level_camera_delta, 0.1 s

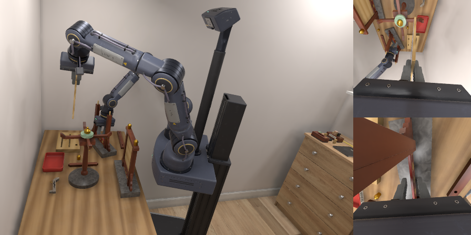R -308 749 1289, -13 99 -11, 76 17 63, 24. L -334 315 922, -20 86 46, -94 -3 -33, 5. Base. Camera 817, 8 39 92, 98 -20 0

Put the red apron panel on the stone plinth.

R501498501 L500500500500500500495 B500500500
